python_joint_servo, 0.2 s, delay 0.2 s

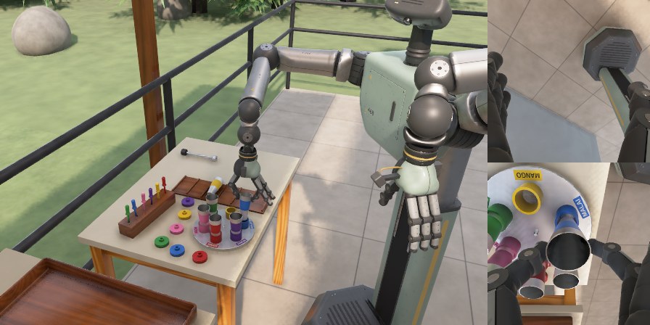R joints 95 33 -113 102 -63 -2 8, 520 -133 133, 6 10 -99, -87 48 0, 36, tips 0 -28 145, 23 93 137, 0 25 146, -23 93 137. L joints 15 136 -6 125 -70 43 -146, 336 448 437, 0 0 -100, 0 -100 0, 126, tips 0 76 145, 23 -74 147, 0 -74 147, -23 -74 147. Torso joints 795. Base. Camera 834 1042 974, -22 -84 -50, -97 24 1
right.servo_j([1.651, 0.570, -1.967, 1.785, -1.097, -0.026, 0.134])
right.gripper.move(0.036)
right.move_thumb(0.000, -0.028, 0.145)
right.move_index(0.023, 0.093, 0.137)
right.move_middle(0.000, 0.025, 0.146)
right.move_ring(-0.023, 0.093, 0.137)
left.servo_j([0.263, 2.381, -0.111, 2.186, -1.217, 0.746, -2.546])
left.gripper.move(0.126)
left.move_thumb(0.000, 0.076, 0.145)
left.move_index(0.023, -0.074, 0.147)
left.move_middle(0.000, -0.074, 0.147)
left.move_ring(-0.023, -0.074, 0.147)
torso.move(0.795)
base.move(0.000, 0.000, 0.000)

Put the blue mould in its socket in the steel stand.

right.servo_j([1.624, 0.386, -1.997, 1.571, -1.199, 0.079, 0.119])
right.gripper.move(0.021)
right.move_thumb(0.000, -0.023, 0.144)
right.move_index(0.023, 0.092, 0.138)
right.move_middle(0.000, 0.018, 0.144)
right.move_ring(-0.023, 0.092, 0.138)
